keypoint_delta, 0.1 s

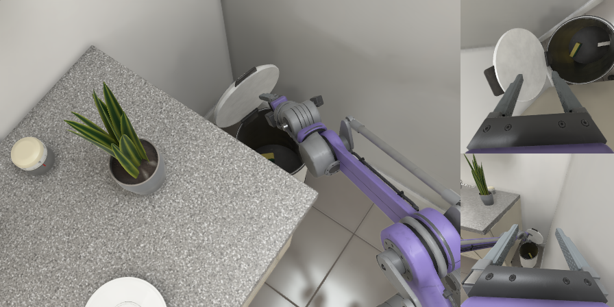R 393 565 408, -85 34 41, 43 0 90, 80. L 11 1104 544, -29 80 52, 41 60 -69, 62. Camera 1665, -8 93 35, 100 9 0

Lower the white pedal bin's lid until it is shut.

L486460516490492521491480510
